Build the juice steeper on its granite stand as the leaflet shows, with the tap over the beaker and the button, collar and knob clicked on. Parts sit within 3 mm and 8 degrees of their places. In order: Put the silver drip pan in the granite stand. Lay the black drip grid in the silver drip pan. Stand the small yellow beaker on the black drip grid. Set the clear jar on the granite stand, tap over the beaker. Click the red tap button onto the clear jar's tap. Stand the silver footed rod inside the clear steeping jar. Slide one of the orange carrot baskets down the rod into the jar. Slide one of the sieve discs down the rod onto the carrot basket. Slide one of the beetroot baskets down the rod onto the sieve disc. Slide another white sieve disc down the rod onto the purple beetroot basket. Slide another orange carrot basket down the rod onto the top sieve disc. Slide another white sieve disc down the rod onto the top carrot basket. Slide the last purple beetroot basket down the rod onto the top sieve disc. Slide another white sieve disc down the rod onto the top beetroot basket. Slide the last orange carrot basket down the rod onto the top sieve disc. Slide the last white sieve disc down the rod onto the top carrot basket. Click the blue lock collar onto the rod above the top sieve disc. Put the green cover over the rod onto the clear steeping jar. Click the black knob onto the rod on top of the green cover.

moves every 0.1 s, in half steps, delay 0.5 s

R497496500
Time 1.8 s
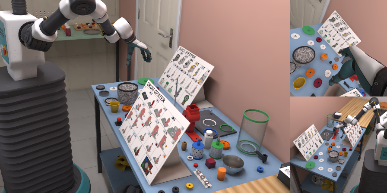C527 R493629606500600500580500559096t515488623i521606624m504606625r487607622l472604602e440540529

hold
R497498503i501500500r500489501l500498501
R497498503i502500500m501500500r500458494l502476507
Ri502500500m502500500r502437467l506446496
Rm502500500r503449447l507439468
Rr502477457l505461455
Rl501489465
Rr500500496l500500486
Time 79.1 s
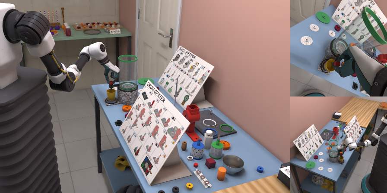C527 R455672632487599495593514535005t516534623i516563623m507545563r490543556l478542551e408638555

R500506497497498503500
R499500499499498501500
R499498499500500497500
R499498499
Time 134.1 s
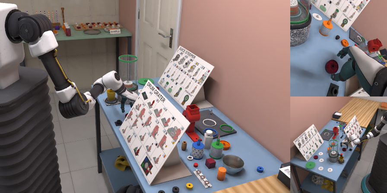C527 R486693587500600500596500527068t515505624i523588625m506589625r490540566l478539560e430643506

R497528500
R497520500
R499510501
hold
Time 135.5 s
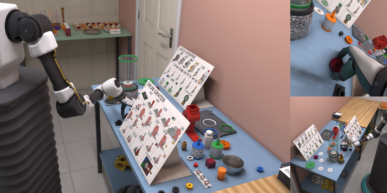C527 R486702587500600500596500527061t515509624i523585625m507585625r490540566l478539560e427645508

Rt500511499i500496499m500497499r500500497l501500497
Rt501517498i499493499m500495499
Rt501515498r500500497l501500497
Rt501515498i499492499m500492498r500500497l501500497
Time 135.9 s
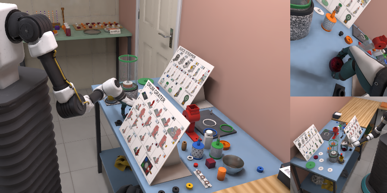C527 R486702587500600500596500527053t515511624i523580625m506580625r490540566l478539560e427645508

R497486500r500500497
R497470500r500500497l500500498
R499448504r500500497l500500498
R500428508
R498410516r500501497l500501498
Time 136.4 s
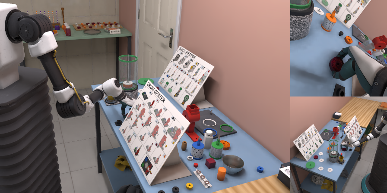C527 R486702587500600500596500527051t515514624i524580625m506580625r490540563l479539556e427645508

R497398523500498500500
R495390530
R497388534
R495390535r499501499l500501499
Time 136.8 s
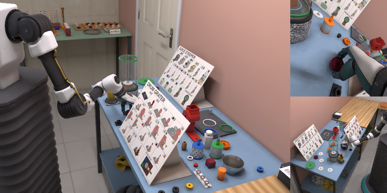C527 R486695588500600500596500527051t515514624i524579625m507579625r491540559l479539554e428644507

R495394535500498500500
R495392538
R494392539500498500500r500502499l500501500
R492394547500496500500
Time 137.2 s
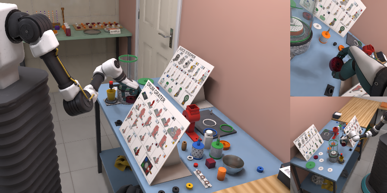C527 R486674593500600500596500528051t515514624i524579625m507579625r491541557l479540552e434642510

R492400555500494500500
R492408563500494500500
R493416573500492500500
R494426583500490500500
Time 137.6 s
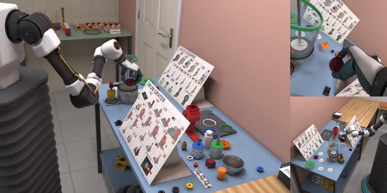C527 R485653600500600501596500529051t515514624i524579625m507579625r490541556l478541551e438639521

R497432589500488500500
R498442588500488500500
R498450585501490499500
R497466569501492499500
